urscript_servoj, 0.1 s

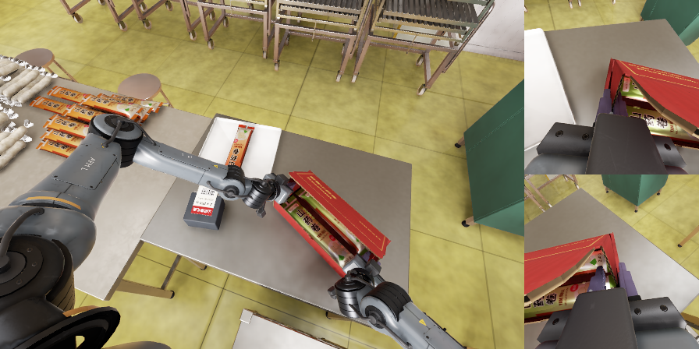R joints 68 27 -111 100 -32 -70 145, 527 -101 929, 74 -9 -66, -13 -99 -2, 26. L joints 56 54 -99 102 -1 -44 95, 564 241 931, 74 -7 -67, -7 -100 2, 7. Torso joints 551. Base. Head 43 60. Camera 209 46 1668, 37 35 -86, 68 -73 0
servoj([1.1849, 0.4690, -1.9415, 1.7398, -0.5644, -1.2192, 2.5308]) # right
rq_move(183) # right
servoj([0.9845, 0.9347, -1.7314, 1.7734, -0.0194, -0.7599, 1.6498]) # left
rq_move(237) # left
set_torso([0.551])
set_base([0.000, 0.000, 0.0000])
set_head([0.7498, 1.0392])

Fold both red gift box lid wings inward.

servoj([1.2129, 0.4496, -2.0308, 1.7385, -0.4852, -1.2341, 2.5235]) # right
rq_move(176) # right
servoj([0.9584, 0.9282, -1.7747, 1.7569, 0.1131, -0.7498, 1.5656]) # left
rq_move(239) # left
set_base([0.000, 0.000, 0.0002])
